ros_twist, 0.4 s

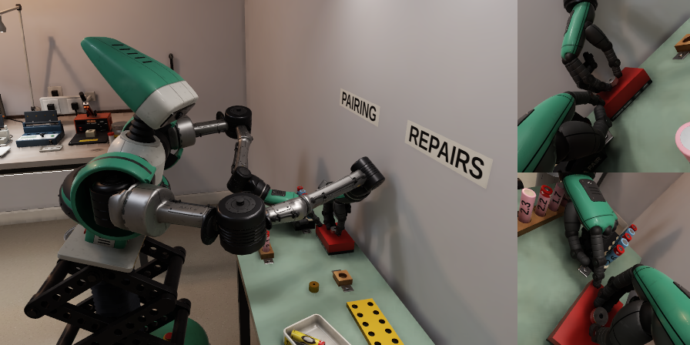R 616 -90 851, 1 -1 -100, -28 96 -1, 20, tips 14 27 124, 23 61 125, 6 63 126, -10 40 66, -21 39 59. L 529 -28 816, 39 -8 -92, -90 16 -40, 0, tips 33 -78 94, 29 -110 121, 5 -40 65, -10 -38 58, -22 -37 54. Base. Camera 368 -998 1402, 5 92 -39, 100 -5 -1

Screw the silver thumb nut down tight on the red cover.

right_twist: {linear: {x: 0.003, y: 0.002, z: -0.006}, angular: {x: -0.02, y: -0.02, z: -1.21}}
right_gripper: {position: 0.004}
right_thumb: {thumb_x: 0.002, thumb_y: 0.018, thumb_z: -0.004}
right_index: {index_x: 0.000, index_y: -0.005, index_z: -0.002}
right_middle: {middle_x: 0.000, middle_y: -0.010, middle_z: -0.003}
right_ring: {ring_x: 0.000, ring_y: 0.000, ring_z: -0.003}
right_little: {little_x: 0.000, little_y: 0.000, little_z: 0.000}
left_twist: {linear: {x: 0.000, y: 0.000, z: 0.000}, angular: {x: 0.00, y: 0.00, z: 0.00}}
left_gripper: {position: 0.000}
left_thumb: {thumb_x: 0.000, thumb_y: 0.000, thumb_z: 0.000}
left_index: {index_x: 0.000, index_y: -0.002, index_z: 0.000}
left_middle: {middle_x: 0.000, middle_y: 0.000, middle_z: 0.000}
left_ring: {ring_x: 0.000, ring_y: 0.000, ring_z: 0.000}
left_little: {little_x: 0.000, little_y: 0.000, little_z: 0.000}
cmd_vel: {linear: {x: 0.000, y: 0.000}, angular: {z: 0.000}}
